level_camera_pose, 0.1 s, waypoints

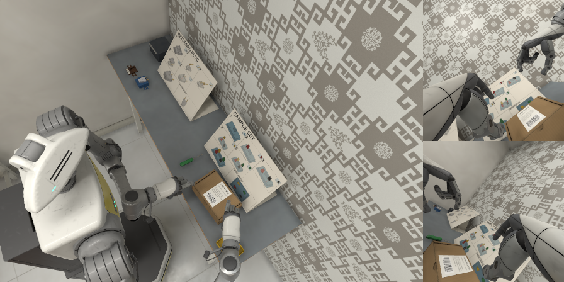R 164 1163 297, 7 75 66, 8 -66 74, 39, tips 12 13 134, 17 88 135, 6 47 80, -11 44 72. L -9 1165 387, 59 75 30, -67 66 -34, 39, tips 12 -13 134, 16 -89 135, 7 -47 80, -11 -44 71. Base. Camera 1386, 7 88 47, 100 -8 0
R541791324507575566508434574039t500500500i500500500m500500500r500500500 L498791347559575530433566466039t500500500i500500500m500500500r500500500 B500500500

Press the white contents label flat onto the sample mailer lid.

Ri500499500 L497791347559575530433566466040i500501500r500501499
